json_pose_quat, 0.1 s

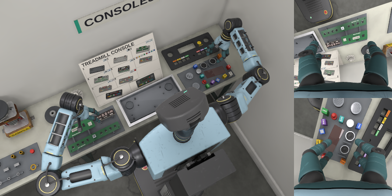R 429 -478 121, -13 31 -94, 93 37 0, 54, tips 19 -34 131, 19 36 132, -19 37 131, -19 -36 131. L 354 321 257, 0 0 -100, 27 96 0, 112, tips 19 66 131, 19 -66 131, -19 -66 131, -19 66 131. Base. Camera -118 229 1435, 34 -17 -92, -45 -89 0
{"right": {"position": [0.429, -0.478, 0.121], "rotation": [0.141, -0.552, -0.816, -0.093], "gripper": 0.054, "thumb": [0.019, -0.034, 0.131], "index": [0.019, 0.036, 0.132], "middle": [-0.019, 0.037, 0.131], "ring": [-0.019, -0.036, 0.131]}, "left": {"position": [0.354, 0.321, 0.257], "rotation": [0.001, -0.135, -0.991, 0.001], "gripper": 0.112, "thumb": [0.019, 0.066, 0.131], "index": [0.019, -0.066, 0.131], "middle": [-0.019, -0.066, 0.131], "ring": [-0.019, 0.066, 0.131]}, "base": [0.000, 0.000, 0.000]}

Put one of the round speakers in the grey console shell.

{"right": {"position": [0.438, -0.484, 0.083], "rotation": [0.148, -0.619, -0.762, -0.116], "gripper": 0.050, "thumb": [0.019, -0.032, 0.131], "index": [0.019, 0.035, 0.132], "middle": [-0.019, 0.036, 0.131], "ring": [-0.019, -0.034, 0.131]}}
